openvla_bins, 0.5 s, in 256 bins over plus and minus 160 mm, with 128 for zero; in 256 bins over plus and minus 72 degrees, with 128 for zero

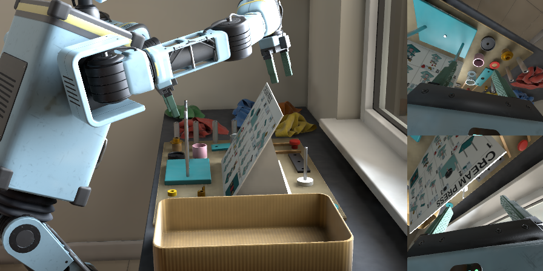R 234 -181 1795, 25 95 16, 46 -26 85, 110. L -100 -82 1942, 34 89 31, -23 -25 94, 81. Base. Camera 654, -3 -96 -28

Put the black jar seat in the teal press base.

128 128 128 128 128 128 255 131 197 174 130 148 124 172 128 128 128
